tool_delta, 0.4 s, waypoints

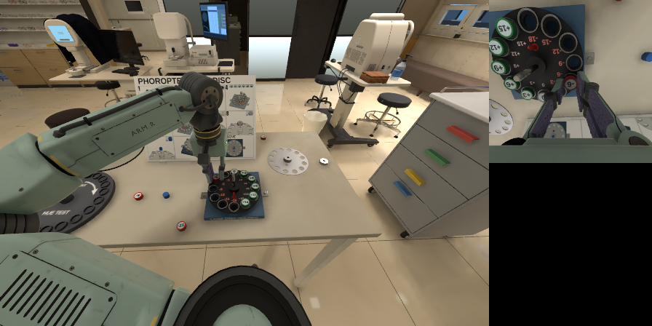R -88 371 340, 0 100 0, -100 0 2, 22. Base. Camera 435, 0 69 72, 100 0 0

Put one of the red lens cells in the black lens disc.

R500500505500500500490 B500500500
